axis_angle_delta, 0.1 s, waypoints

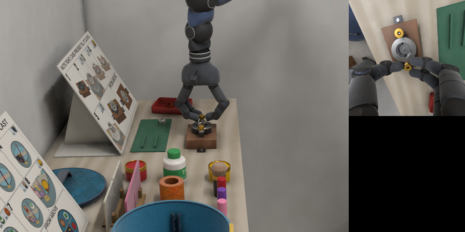R 725 -360 855, -1 0 -100, 98 -18 -1, 14, tips 0 -21 159, 15 15 160, -15 16 160. Base. Camera 496 1182 1459, 19 -92 -36, -98 -18 -5

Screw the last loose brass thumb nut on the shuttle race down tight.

position: 0.0 -0.2 0.0; rotation: 0.01 0.00 1.00 43.9; gripper: 1.6; thumb: 0.0 0.0 0.0; index: 0.0 0.2 0.0; middle: 0.0 0.2 0.0
base: 0.0 0.0 0.0
